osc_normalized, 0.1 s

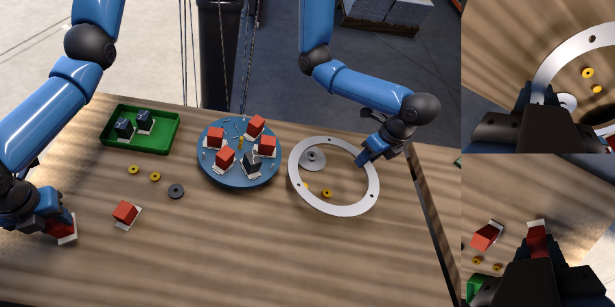R 654 -387 94, 0 0 -100, 36 -93 0, 35. L 478 436 87, 0 0 -100, 33 -94 0, 29. Base. Camera 838 -37 673, -54 9 -83, 4 100 8

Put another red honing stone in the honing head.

[0.000, 0.003, 0.056, 0.000, 0.000, 0.000, 0.48, -0.002, 0.000, 0.055, 0.000, 0.000, 0.000, 0.62, 0.000, 0.000, 0.000]
